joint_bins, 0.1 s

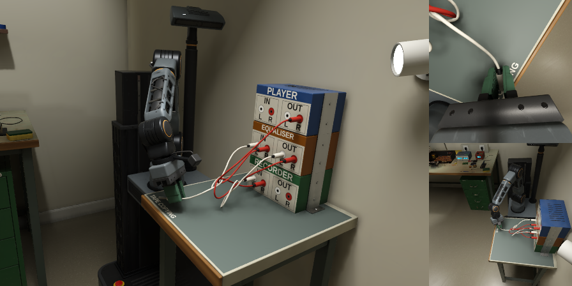R joints 33 3 122 25 49 -83, 410 -153 45, 30 19 -93, 57 -82 1, 13. Torso joints 370. Base. Camera 1087 -536 431, -77 57 -28, 58 81 6

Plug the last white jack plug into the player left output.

137 124 133 127 124 139 0 128 128 128 128
